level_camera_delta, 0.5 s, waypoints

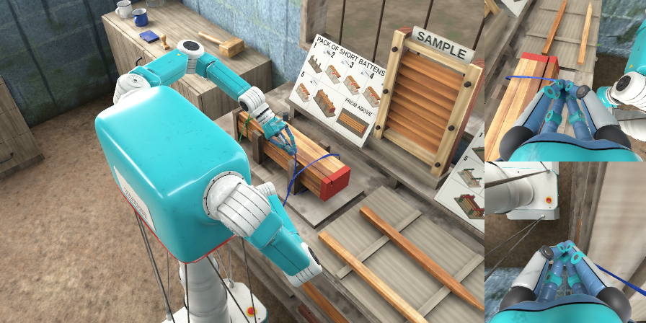R 16 1297 923, 4 100 3, 99 -4 -10, 0, tips 0 -4 124, 7 0 128, 0 3 127, -7 0 128. L 104 1019 1048, 59 64 -49, -11 -54 -84, 0, tips 0 5 125, 7 0 127, 0 -5 127, -6 0 127. Base. Camera 2093, -4 71 70, 100 6 0

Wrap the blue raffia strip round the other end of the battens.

R500500500500500500500t500517489i469500481m500472483r531500482 L555436528514495517500t500480488i472500482m500529483r531500482 B500500500
